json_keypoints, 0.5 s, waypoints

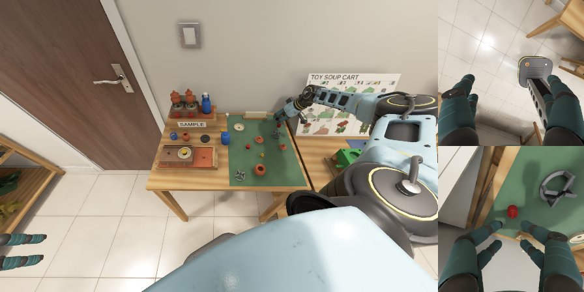R 493 -615 55, 44 2 -90, -5 100 -1, 30, tips 19 -23 131, 19 23 132, -19 23 131, -19 -24 131. L 292 329 259, 0 0 -100, 0 -100 0, 112, tips 19 66 131, 19 -66 131, -19 -66 131, -19 66 131. Base. Head -28 53. Camera 118 -36 593, 53 -29 -80, -47 -88 0
{"right": {"points": [439.8, -616.6, 163.0, 494.0, -639.9, 55.5, 491.5, -589.5, 55.2], "thumb": [18.9, -23.5, 131.0], "index": [18.6, 23.1, 131.5], "middle": [-18.6, 23.4, 131.2], "ring": [-18.6, -23.7, 131.0]}, "left": {"points": [292.0, 329.1, 378.7, 291.8, 263.4, 258.7, 291.7, 395.1, 258.8], "thumb": [18.6, 66.1, 131.0], "index": [18.6, -66.1, 131.0], "middle": [-18.6, -66.1, 131.0], "ring": [-18.6, 66.1, 131.0]}, "base": [0.0, 0.0, 0.000], "head": [-0.491, 0.919]}

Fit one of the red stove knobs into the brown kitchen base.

{"right": {"points": [440.2, -613.2, 135.7, 493.2, -636.3, 27.6, 492.1, -586.2, 27.9], "index": [18.6, 23.2, 131.5], "middle": [-18.6, 24.0, 131.1], "ring": [-18.6, -23.7, 130.9]}, "left": {"points": [291.8, 329.7, 378.6, 291.7, 263.9, 258.6, 291.5, 395.6, 258.6]}, "base": [0.4, 0.2, 0.000]}
